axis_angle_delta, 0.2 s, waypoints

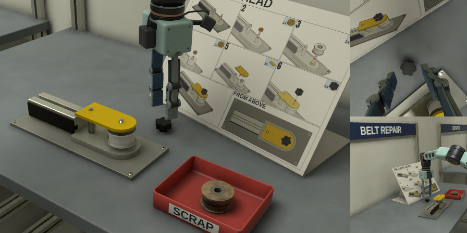R 603 -60 67, 0 0 -100, -43 -90 0, 52. Camera -68 -547 504, 72 49 -49, 58 -81 5

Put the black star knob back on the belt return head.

position: 0.1 0.0 -0.6; rotation: -0.15 -0.82 0.55 0.2
